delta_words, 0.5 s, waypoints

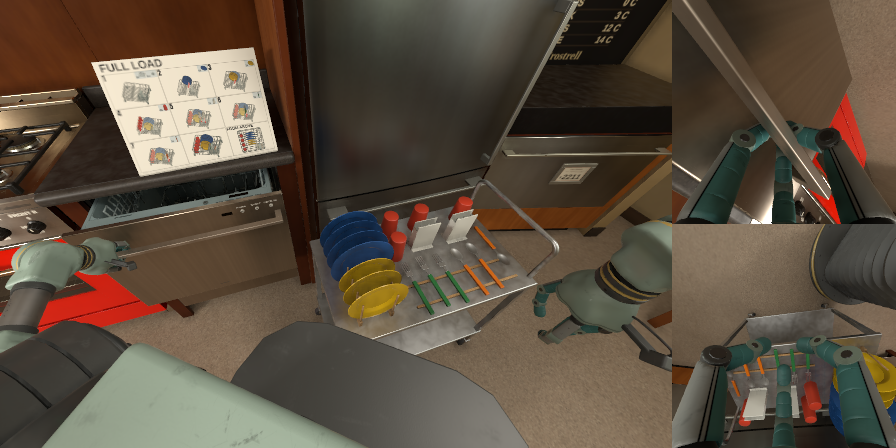R 402 478 177, 0 100 0, -94 0 34, 34, tips 0 -25 146, 22 12 146, -21 12 147. L -628 612 433, -20 76 62, 23 65 -73, 0, tips 0 5 146, 5 -4 147, -5 -4 147. Base. Head 20 48. Camera 919, 0 74 67, 100 0 0

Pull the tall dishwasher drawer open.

R right 0 open 1t500500500i500500501m500500500 L right 61 down 4 near 194 tipnear 14 tipright 5 open 46t500473480i465522464m536522464 B500500500
